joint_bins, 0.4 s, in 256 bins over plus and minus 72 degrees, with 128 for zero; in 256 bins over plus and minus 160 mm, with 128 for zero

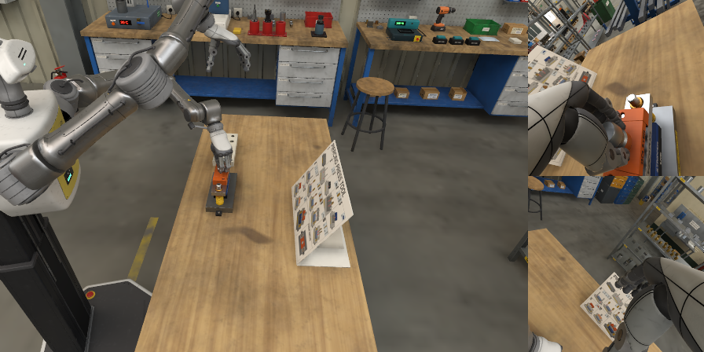R joints 121 22 -68 50 -100 92 -127, 658 128 573, 0 0 -100, 100 0 0, 104, tips 9 -10 133, 25 112 135, 7 113 135, -11 113 131. L joints 68 61 -75 111 89 -43 -11, 622 144 148, 0 1 -100, -32 95 0, 24, tips 15 -31 134, 26 -70 135, 7 -71 135, -11 -45 62. Torso joints 831. Base. Camera 495 -1002 1031, 20 75 -63, 97 -24 3

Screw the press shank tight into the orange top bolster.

128 128 128 128 128 128 128 255 128 128 128 128 128 128 128 128 128 128 128 128 131 108 142 91 171 75 31 22 128 128 128 128 128 128 128 128 128 128 127 127 128 128 128 128
